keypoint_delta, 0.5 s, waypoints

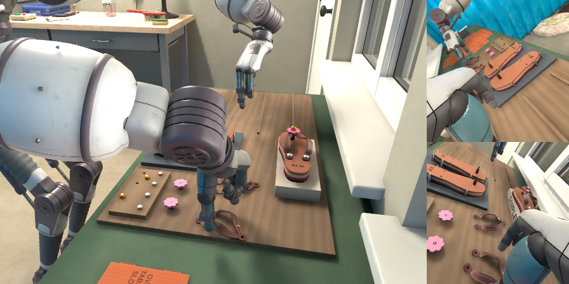R 19 409 505, -1 100 0, 55 0 84, 44, tips 21 14 153, 21 102 155, 9 54 93. L 103 362 979, 1 100 -1, 35 1 93, 47, tips 21 -12 154, 21 -104 155, 9 -54 93. Base. Camera 464, 0 47 88, 100 0 0

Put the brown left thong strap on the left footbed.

R500527500498500496503500503t500500500i500500500m500500500 L500500500502500504499500496t500500500i501500500m500500500 B500500500
